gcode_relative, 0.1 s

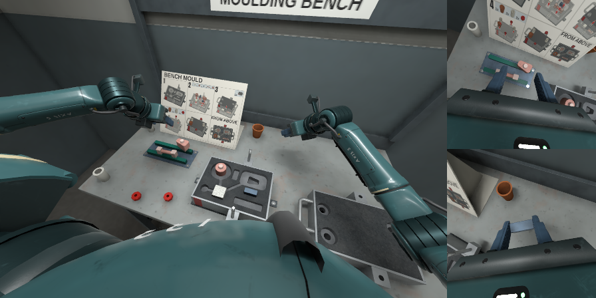R 647 -69 153, 52 37 -77, 59 -81 1, 43. L 462 382 222, 57 8 -82, 15 -99 1, 56. Base. Camera 104 26 582, 63 22 -74, 33 -95 0

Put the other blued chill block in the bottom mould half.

T1 G91 G1 X-19.1 Y15.0 Z12.5 A-0.1 B0.2 C5.0 S33.8
